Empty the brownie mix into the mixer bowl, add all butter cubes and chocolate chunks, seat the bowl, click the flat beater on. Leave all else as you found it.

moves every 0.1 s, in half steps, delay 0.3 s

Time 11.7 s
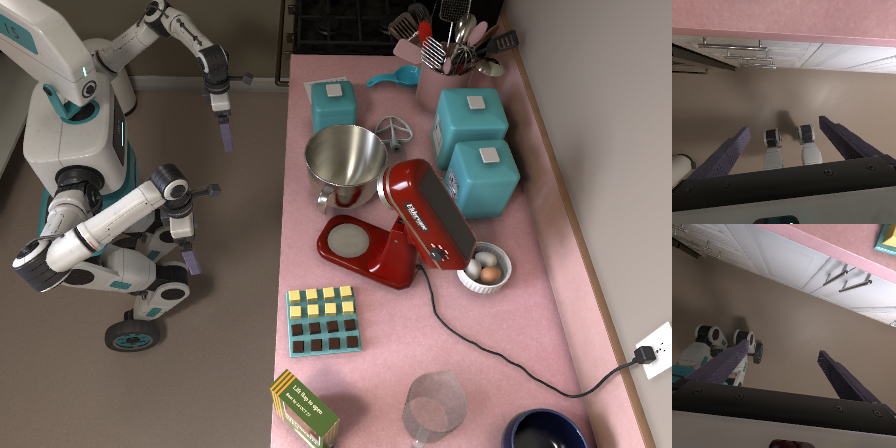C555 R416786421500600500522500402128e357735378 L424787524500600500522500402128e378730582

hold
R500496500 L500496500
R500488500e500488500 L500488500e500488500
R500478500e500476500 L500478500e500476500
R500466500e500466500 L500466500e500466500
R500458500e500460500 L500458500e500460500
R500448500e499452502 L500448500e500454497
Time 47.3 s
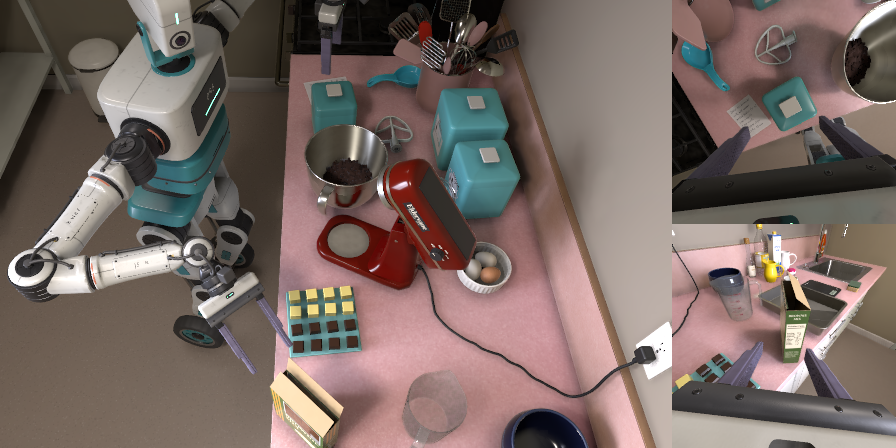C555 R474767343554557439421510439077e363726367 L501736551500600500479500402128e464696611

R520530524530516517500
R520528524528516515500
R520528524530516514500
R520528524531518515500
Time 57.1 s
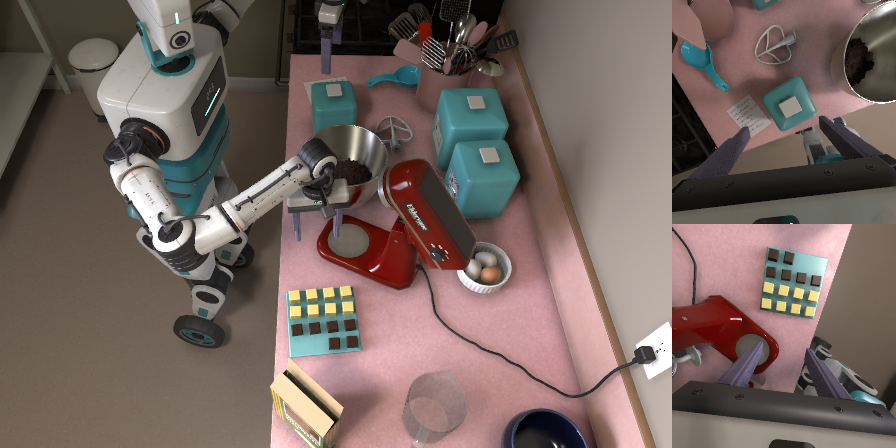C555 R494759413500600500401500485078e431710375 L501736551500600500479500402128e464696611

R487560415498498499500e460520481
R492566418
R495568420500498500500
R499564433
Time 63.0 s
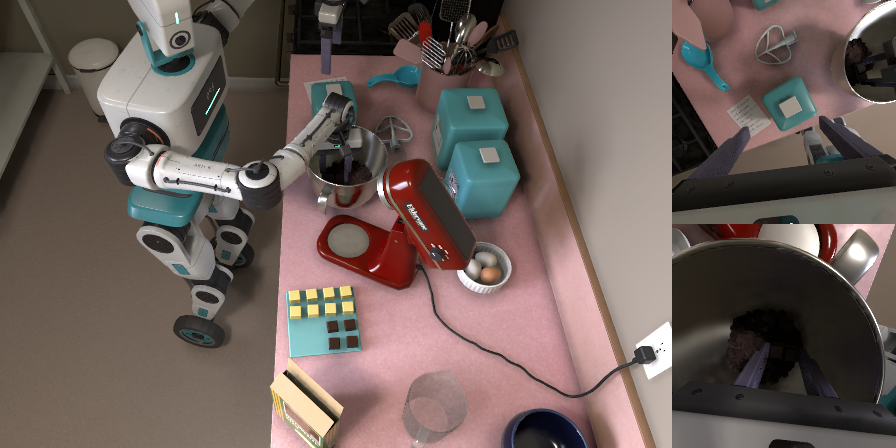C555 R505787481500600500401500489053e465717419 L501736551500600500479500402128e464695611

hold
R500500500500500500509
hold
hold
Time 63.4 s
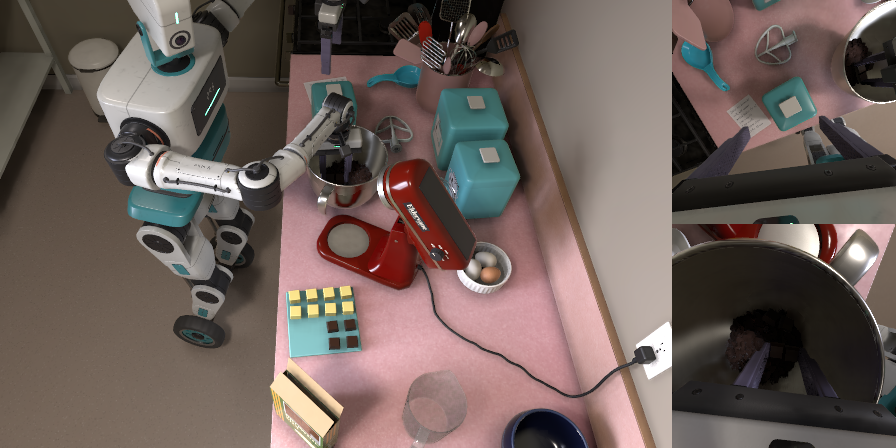C555 R505787481500600500401500489053e465717418 L501736551500600500479500402128e464695611

hold
R500496500
R500472500
R501444498500500500516e494466498
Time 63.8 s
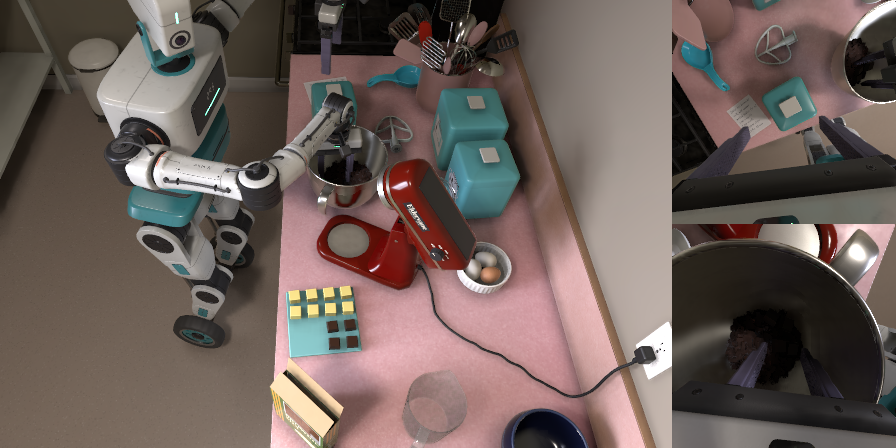C555 R505787481500600500401500489062e465717418 L501736551500600500479500402128e464695611

R501420498
R499404494
R500400483500502500500
R500408468
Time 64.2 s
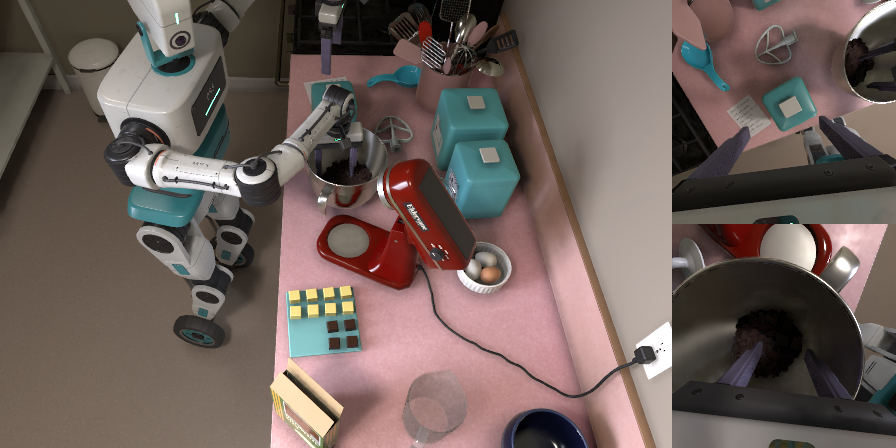C555 R506778481501600500401501489078e464713418 L501737551500600500479500402128e464696611

R496426443
R491444423e472474446
R487466407e466486431
R482486401e462498426
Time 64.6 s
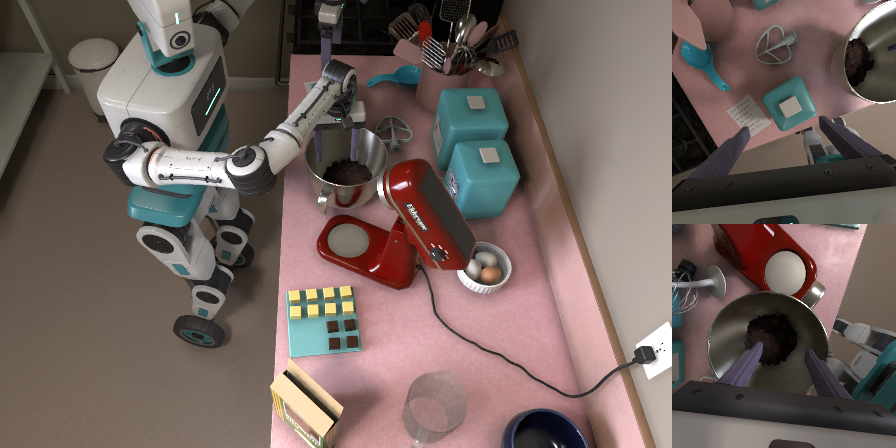C555 R505758476501600500401501490078e462704417 L501736551500600500479500402128e464696611

R482502398499502502500e459508427
R483510400e457514430
R482520401e456518434
R481526403
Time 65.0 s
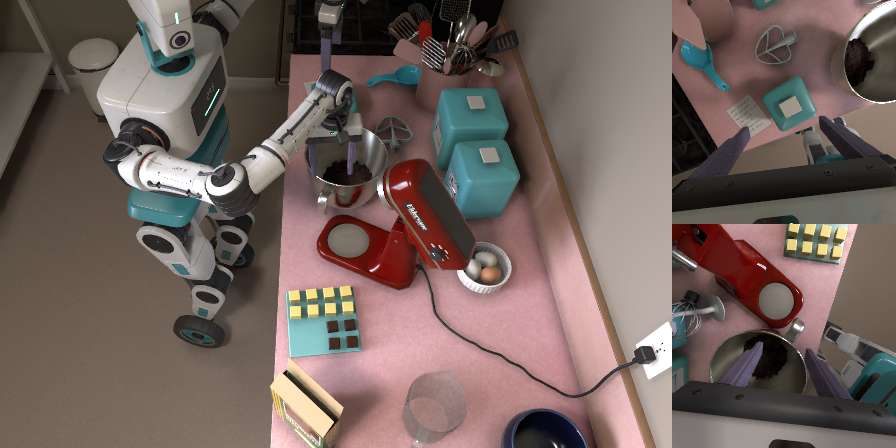C555 R502752456501600500400501490078e454701403 L501737551500600500479500402128e464696611

R480530404
R480534404500502500500
R481538406
R482542408
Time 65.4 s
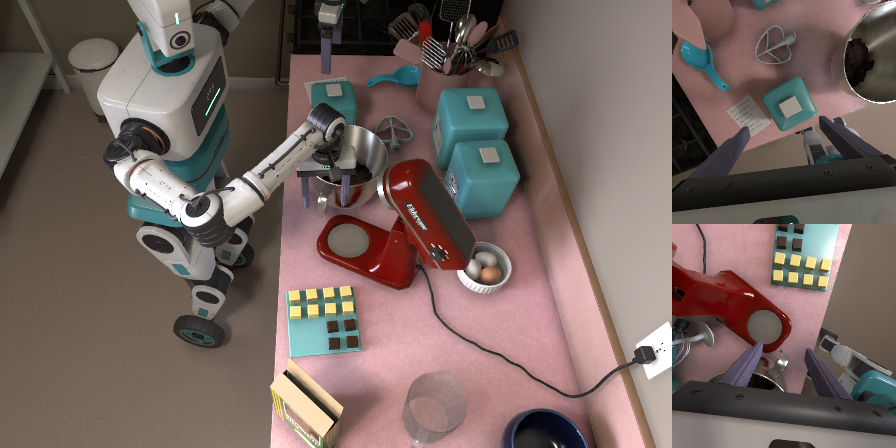C555 R498756434501600500400501491078e444705388 L501736551500600500479500402128e464696611

R482546411e451524462
R481550413499502502500e450520467
R482554416
R482556418
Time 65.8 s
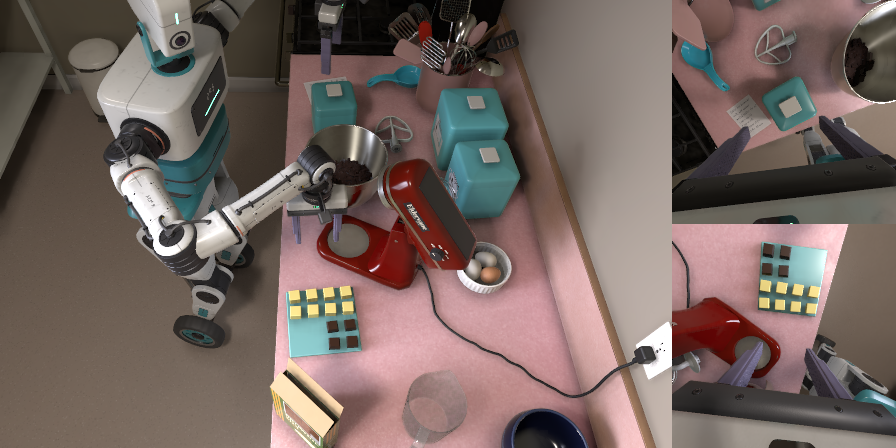C555 R494765414501600501400501492078e432711376 L501736551500600500479500402128e464696611

R483562421
R484566427
R487560439
R491548457
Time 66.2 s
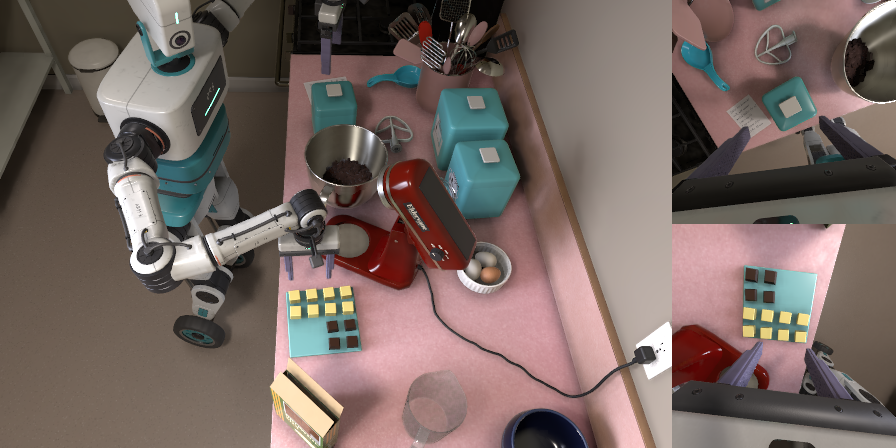C555 R490777396500600500400500492078e422717369 L501737551500600500479500402128e464695611

R495528477
hold
hold
R502500501500502500500
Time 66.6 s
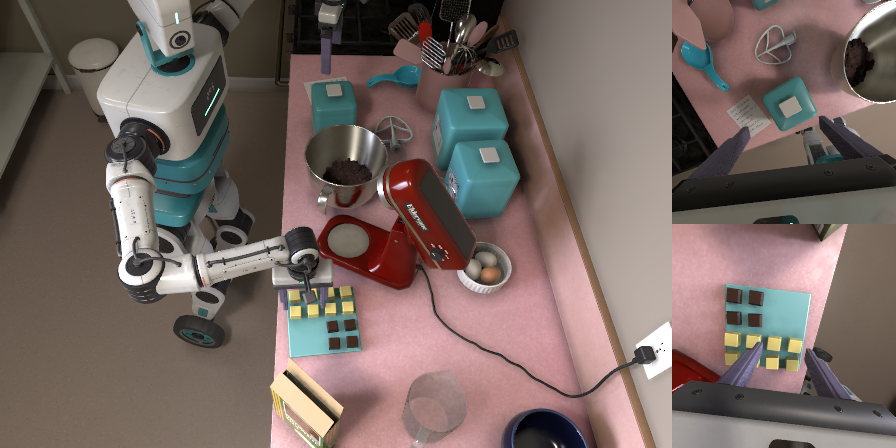C555 R488789384500600500400500492078e415722366 L501736551500600500479500402128e464695611

hold
R500500500
hold
hold
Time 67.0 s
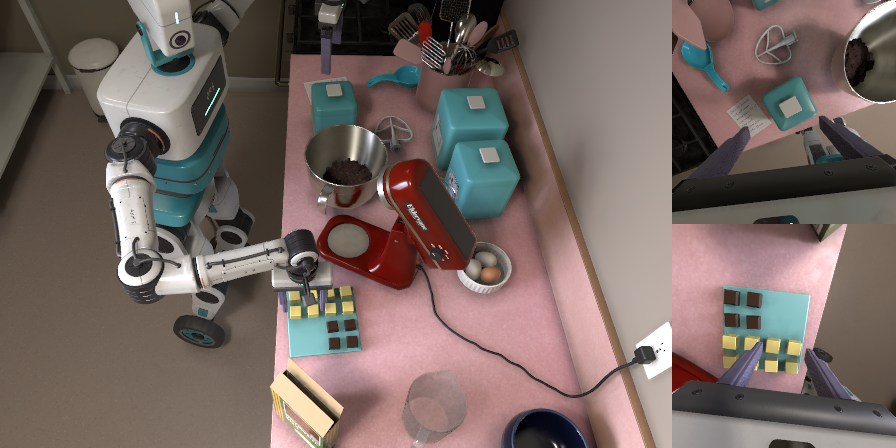C555 R488789384500600500400500493078e414722366 L501736551500600500479500402128e464695611

R500516500
R500532500
R500540500
R500538500
R500524500
hold
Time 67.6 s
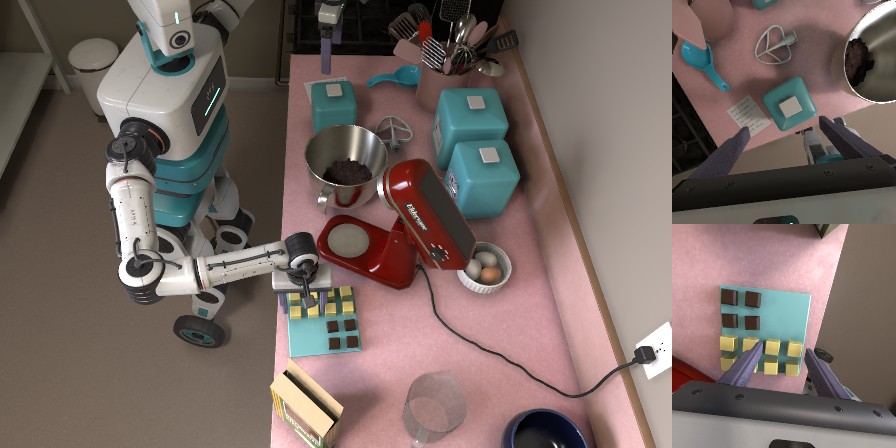C555 R487793384500600500400500493078e414723366 L501736551500600500479500402128e464695611

hold
R500500500498500499471
hold
hold
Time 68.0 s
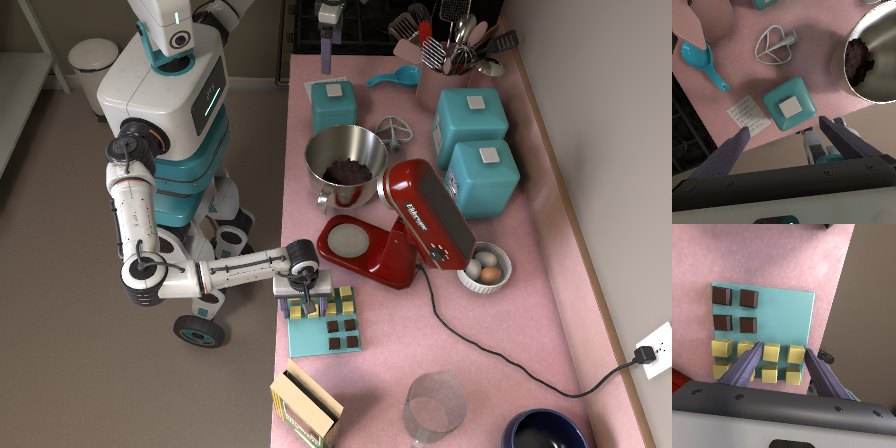C555 R488798383500600500400500493078e415725366 L501736551500600500479500402128e464695611

hold
hold
hold
hold
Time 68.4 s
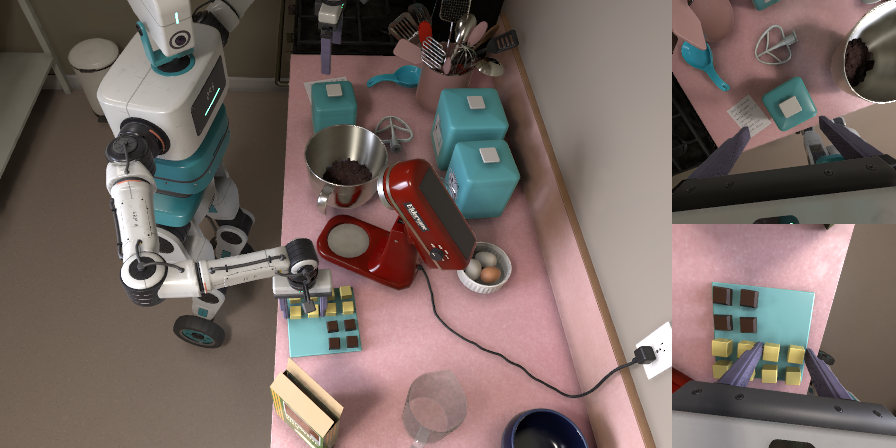C555 R488798383501600500400501493078e414725366 L501736551500600500479500402128e464695611

hold
R499472502e502484501 Le500502500
R500442510
R500424534500498500500
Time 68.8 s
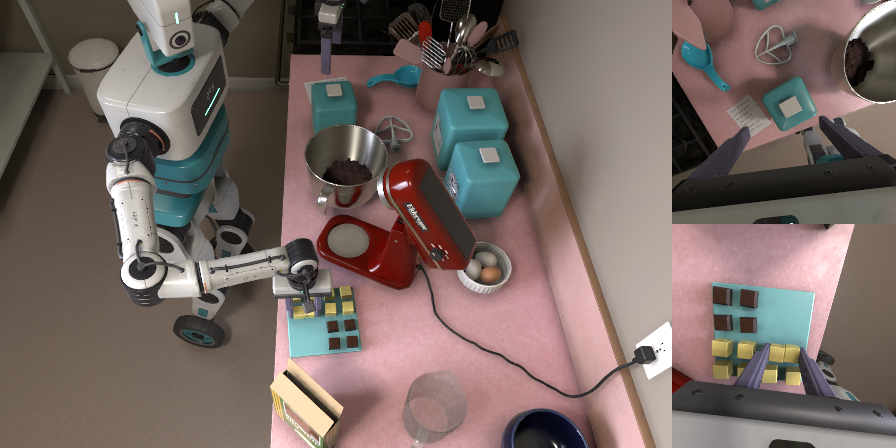C555 R488798383501600500400501493051e414725366 L501736551500600500479500402128e464695611

R501422560
R507428576
R514436584
R519442590e556470528
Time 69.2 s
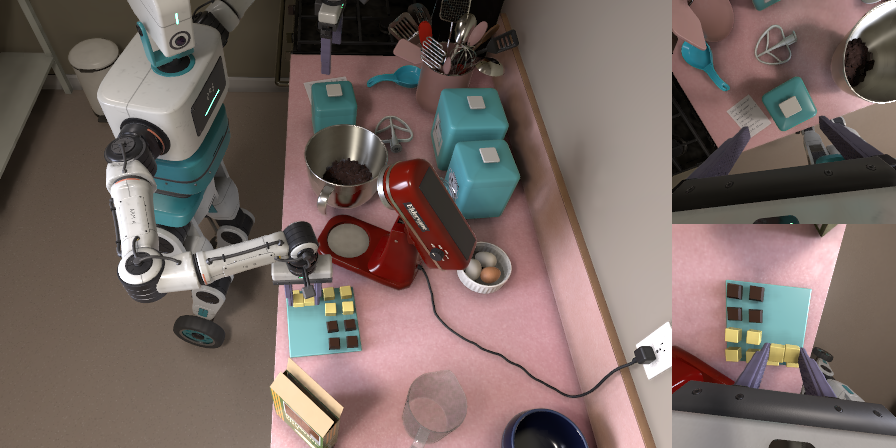C555 R488785388501600500400501493051e415721366 L501736551500600500479500402128e464696611

R521446591e560470533
R523450592502498501500e559470537
R525454592e562470544
R529456594
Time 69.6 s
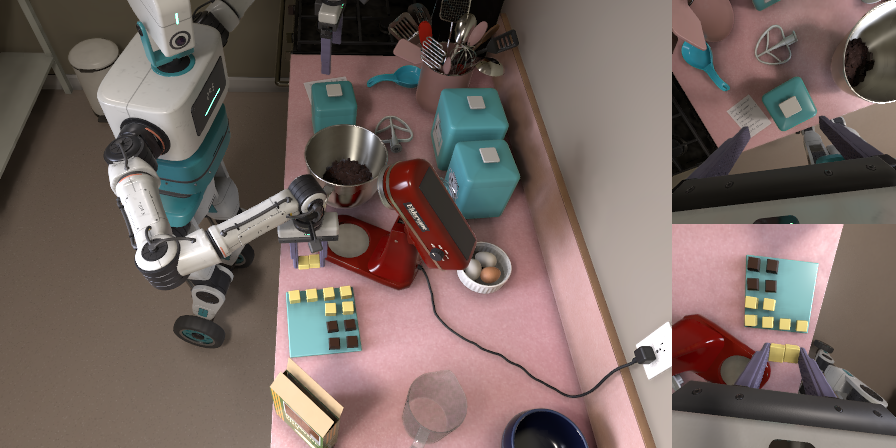C555 R491772407500600499400500492051e424716370 L501736551500600500479500402128e464696611

R529460597
R529464597500498500500
R532468597
R535474599e552476572
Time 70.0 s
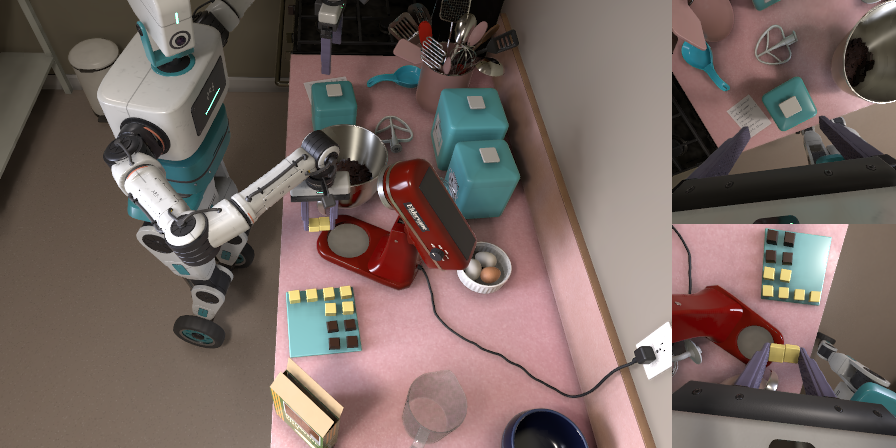C555 R496761428500600500400500492051e437709380 L501736551500600500479500402128e464695611

R535478599e549476579
R538486598e547482585
R541498598501498498500
R545514596
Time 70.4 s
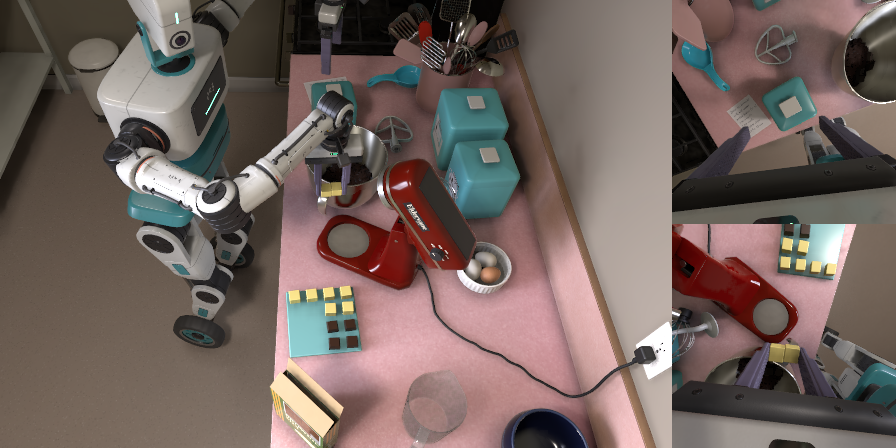C555 R504755449500600500400499491051e451704395 L501736551500600500479500402128e464695611

R545532589
R544558569
R541580546
R528598523501498498500e514544522
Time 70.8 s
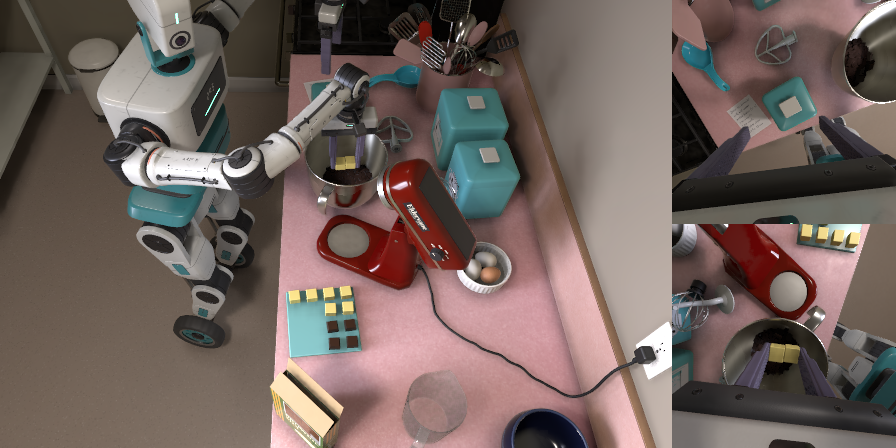C555 R512756470499600500400499490051e461702415 L501736551500600500479500402128e464696611

R514604508
R506592502
R501572498
R501540498
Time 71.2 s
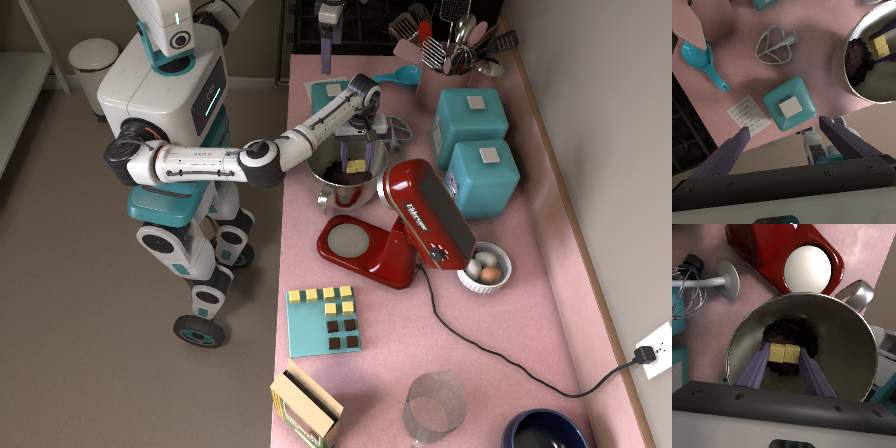C555 R519774479499600500401499489051e466710427 L501736551500600500479500402128e464696611

R500514500
hold
hold
hold
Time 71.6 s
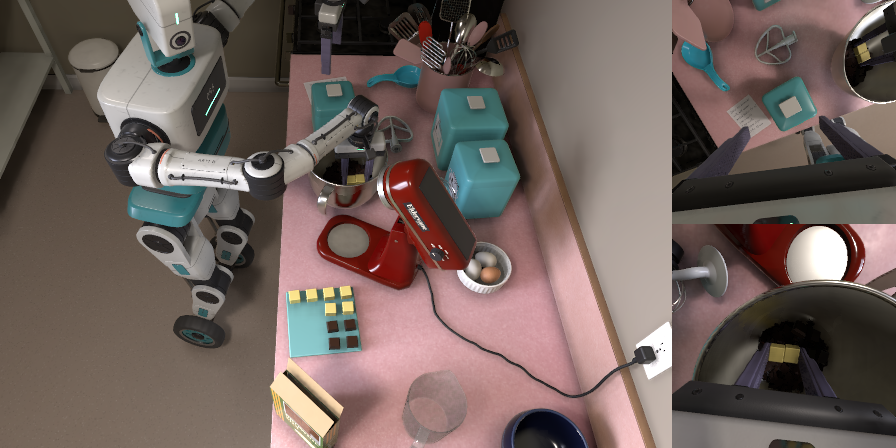C555 R520787479500600500401500489051e467718426 L501736551500600500479500402128e464696611

R500498500500500500509
hold
hold
R500500500
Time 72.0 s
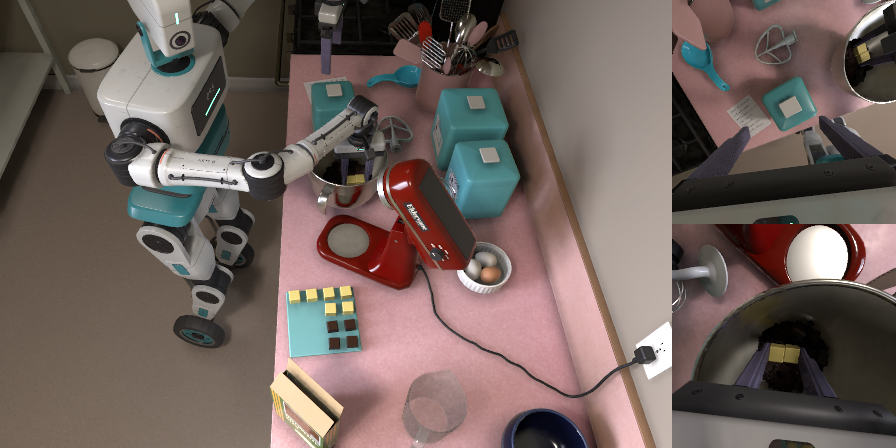C555 R520787479500600500401500489051e467718426 L501736551500600500479500402128e464696611

R500496500
R500470500
R500440500500500500518
R501414498
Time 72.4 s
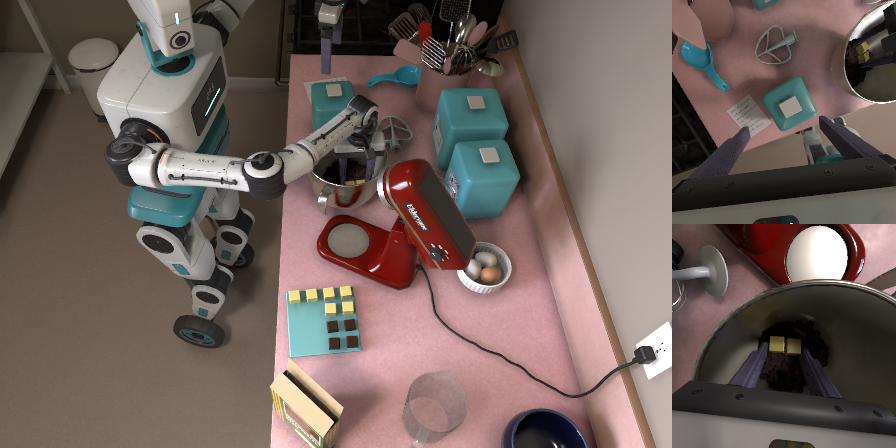C555 R520786479500600500401500489060e467718426 L501736551500600500479500402128e464696611

R499400494e493442510
R494396484
R488400469
R475420445
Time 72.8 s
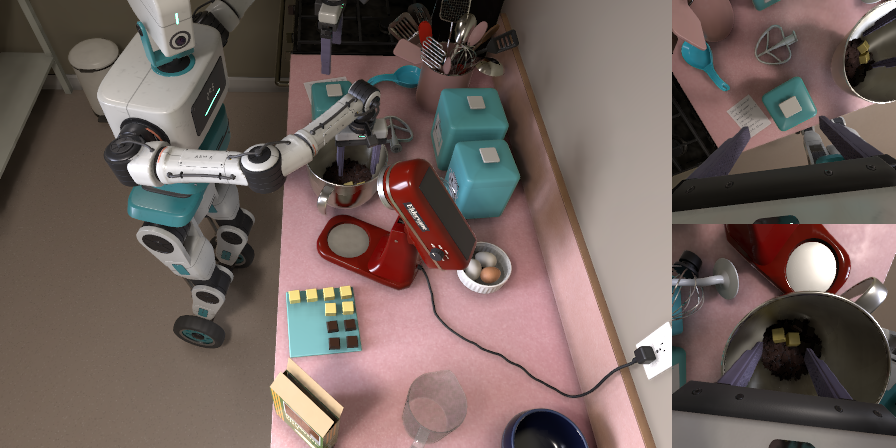C555 R520772479500600500401500489078e466713427 L501736551500600500479500402128e464696611

R465442426
R456470410500498500500
R453490405e460496405
R451506403
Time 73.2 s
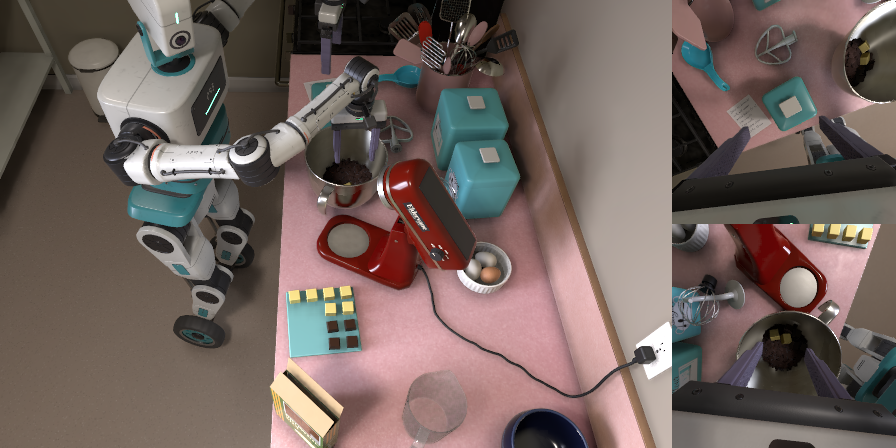C555 R516752470500600500401500489078e463702422 L501737552500600500479500402128e464696611

R450518405
R451530406499498502500
R455534409
R456540410
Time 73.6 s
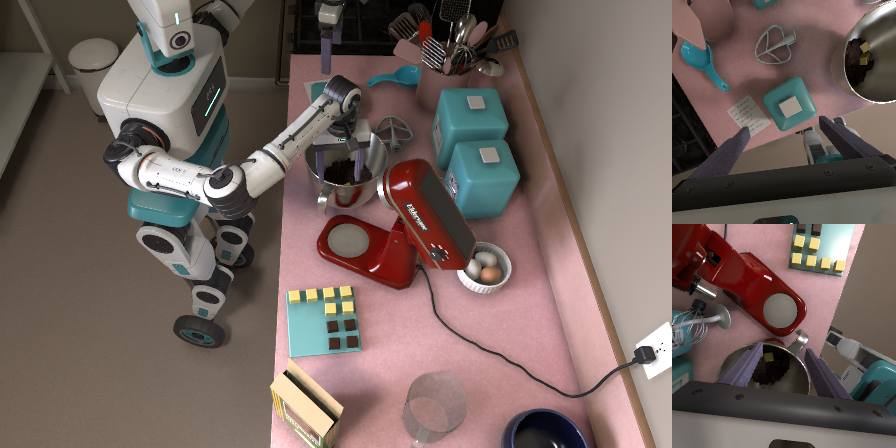C555 R506751450501600500401501488078e454701402 L501737551500600500479500402128e464696611

R459546409e439526437
R462550412500498503500e436522445
R466554414e437530450
R469560416e440534457
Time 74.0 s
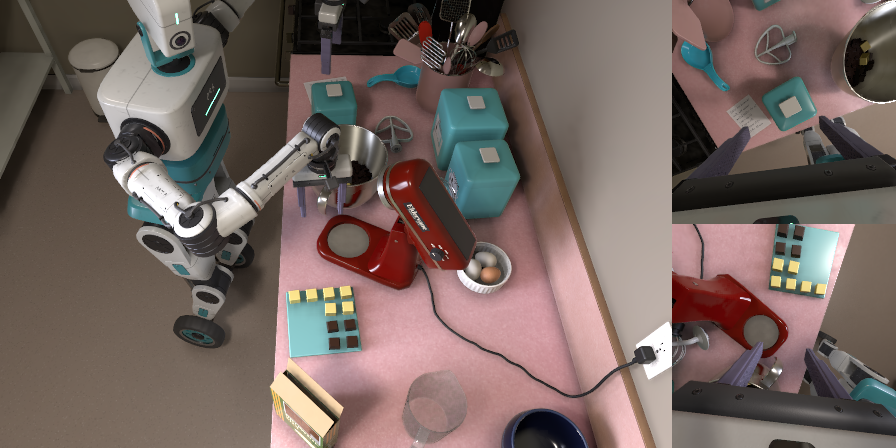C555 R496759430501600500401501487078e441707384 L501736551500600500479500402128e464696611

R472566419
R480572422499498502500
R488574427
R494568439
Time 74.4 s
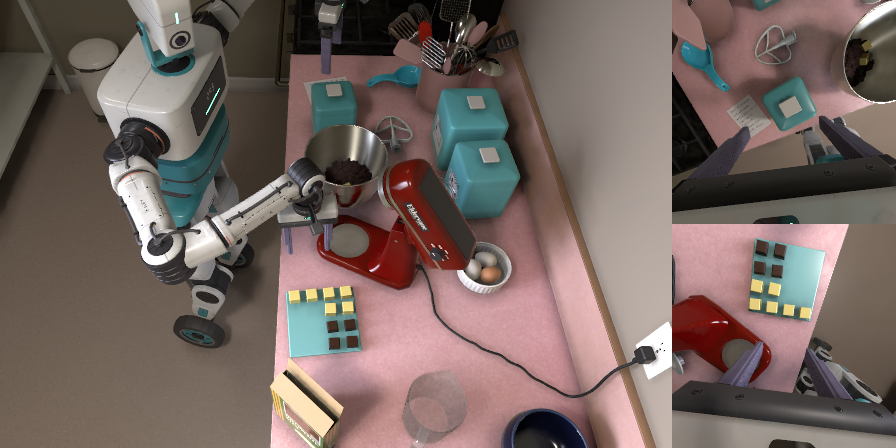C555 R489771411500600500401500486078e427714372 L501736551500600500479500402128e464696611

R498556454
R501532474498500499500
hold
hold
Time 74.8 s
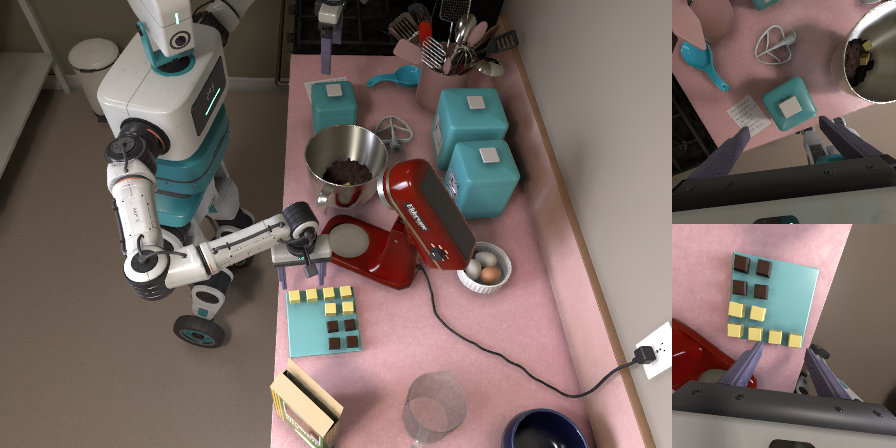C555 R486787396500600500401500486078e418721367 L501736551500600500479500402128e464696611

hold
hold
hold
hold
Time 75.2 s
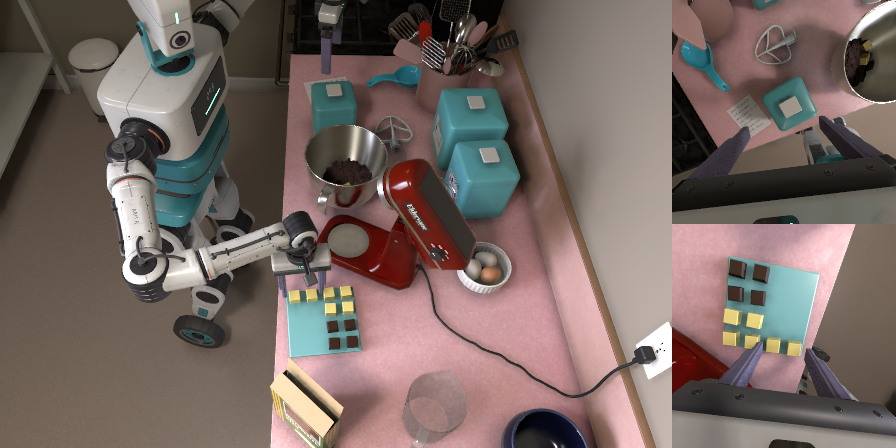C555 R486789394500600500401500485078e416722367 L501736551500600500479500402128e464696611

hold
hold
R500518500
R500534500
